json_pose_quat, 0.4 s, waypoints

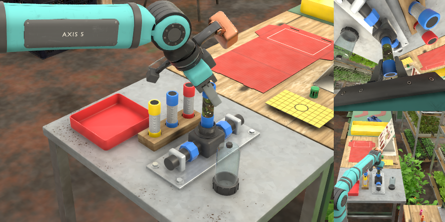R 642 -119 157, 50 -10 -86, 20 98 0, 29. Camera 24 -880 762, 45 70 -55, 84 -54 1
{"arm": {"position": [0.642, -0.119, 0.157], "rotation": [0.264, 0.097, 0.959, -0.026], "gripper": 0.029}}

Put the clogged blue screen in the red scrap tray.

{"arm": {"position": [0.604, -0.062, 0.211], "rotation": [0.260, 0.064, 0.963, -0.015], "gripper": 0.019}}
